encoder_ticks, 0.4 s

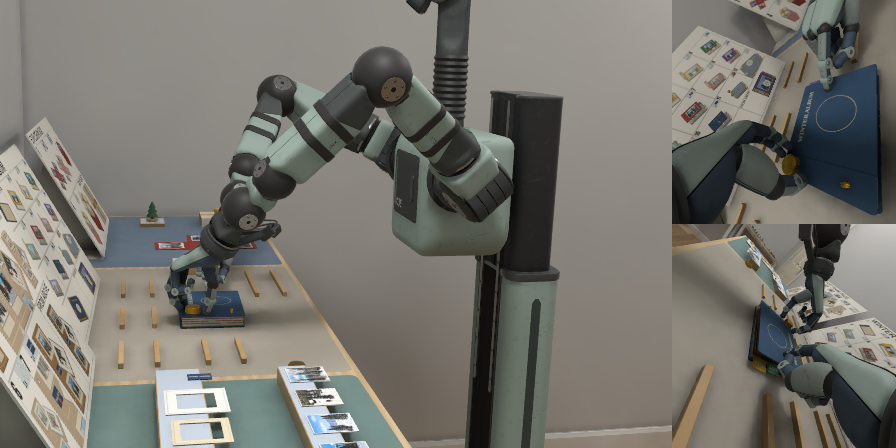R joints 118 19 42 108 1 7 -64, 498 31 15, 12 20 -97, 49 84 23, 0, tips 28 66 79, 24 92 102, 5 34 54, -8 31 49. L joints 138 23 8 104 -7 -8 -50, 546 194 35, 1 -1 -100, -79 61 -1, 33, tips 12 -17 104, 20 -62 105, 5 -63 105, -9 -34 53. Torso joints 607. Base. Camera 655 1667 469, -22 -96 -19, -97 22 3
3390,2269,2522,3271,2058,2131,1316,0,28,66,79,24,92,102,5,34,54,-8,31,49,3615,2310,2136,3237,1970,1958,1478,33,12,-17,104,20,-62,105,5,-63,105,-9,-34,53,607,0,0,2048

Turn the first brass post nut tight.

3388,2261,2518,3266,2070,2126,1320,0,27,67,80,23,81,105,5,34,54,-8,31,49,3641,2226,2189,3317,2179,2138,1863,33,13,-17,104,20,-63,105,6,-63,105,-9,-34,56,606,0,0,2048
